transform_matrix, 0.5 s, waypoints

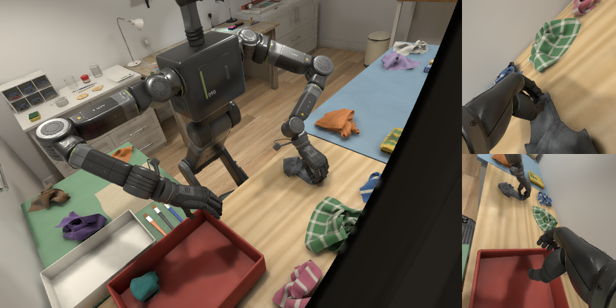R 354 -361 993, 3 4 -100, 53 85 5, 59, tips 15 10 124, 21 84 125, 4 84 125, -13 85 122, -27 87 110. L 438 88 814, 13 -2 -99, -98 17 -13, 2, tips 15 -43 121, 21 -59 124, 4 -60 124, -13 -58 122, -28 -60 109. Base. Camera 843 -561 1619, -63 44 -64, 68 72 -17
right matrix: -0.846 0.532 0.035 0.354 0.533 0.845 0.043 -0.361 -0.007 0.055 -0.998 0.993; gripper: 0.059; thumb: 0.015 0.010 0.124; index: 0.021 0.084 0.125; middle: 0.004 0.084 0.125; ring: -0.013 0.085 0.122; little: -0.027 0.087 0.110
left matrix: -0.171 -0.977 0.125 0.438 -0.985 0.170 -0.015 0.088 -0.007 -0.126 -0.992 0.814; gripper: 0.002; thumb: 0.015 -0.043 0.121; index: 0.021 -0.059 0.124; middle: 0.004 -0.060 0.124; ring: -0.013 -0.058 0.122; little: -0.028 -0.060 0.109
base: 0.000 0.000 0.000

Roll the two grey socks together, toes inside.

right matrix: -0.846 0.532 0.034 0.354 0.533 0.845 0.043 -0.361 -0.006 0.054 -0.999 0.993
left matrix: -0.171 -0.979 0.113 0.436 -0.985 0.171 -0.012 0.090 -0.008 -0.114 -0.993 0.818; gripper: 0.000; thumb: 0.016 -0.047 0.120; index: 0.020 -0.053 0.123; middle: 0.004 -0.056 0.124; ring: -0.013 -0.055 0.122; little: -0.028 -0.057 0.109
